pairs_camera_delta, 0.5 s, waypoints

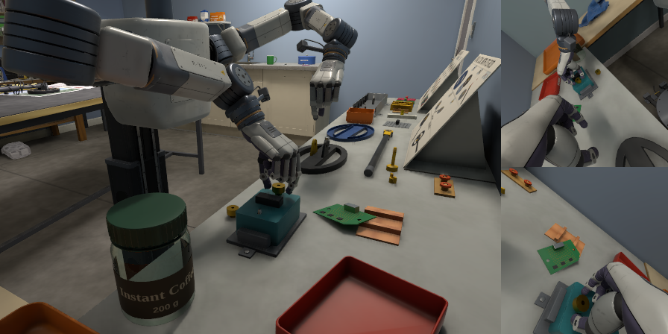R 58 38 669, 1 93 36, 84 19 -50, 20, tips 15 22 125, 16 71 125, 7 44 74, -10 41 66, -22 39 59. L 184 -146 870, 1 93 36, 47 -32 82, 20, tips 15 -22 124, 15 -71 126, 6 -44 74, -10 -40 66, -22 -39 60. Camera 354, -1 -93 -35

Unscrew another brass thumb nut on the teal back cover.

R: position x=+0 y=+1 z=+0 rotation rx=+0.3 ry=+59.9 rz=+23.4 grip=+1 thumb thumb_x=+0 thumb_y=-1 thumb_z=+0 index index_x=+0 index_y=+0 index_z=+0 middle middle_x=+0 middle_y=+0 middle_z=+0 ring ring_x=+0 ring_y=+0 ring_z=-1 little little_x=+0 little_y=+0 little_z=+0 | L: position x=+0 y=+0 z=+0 grip=-1 thumb thumb_x=+0 thumb_y=+0 thumb_z=+0 index index_x=-1 index_y=+0 index_z=+0 middle middle_x=+0 middle_y=+0 middle_z=+0 ring ring_x=+0 ring_y=+0 ring_z=+0 little little_x=+1 little_y=+0 little_z=+0
